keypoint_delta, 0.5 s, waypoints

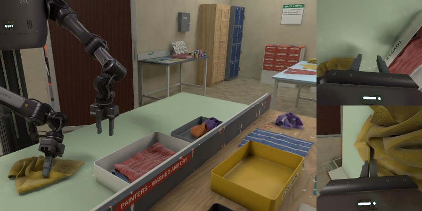R -425 529 788, -4 73 -68, 4 68 73, 3. L -229 433 953, -3 100 1, 96 4 -29, 46. Base. Camera 562, 0 31 95, 100 0 0

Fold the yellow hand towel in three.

R485468471530527529522526542 L470513486498500503498499503 B500500500
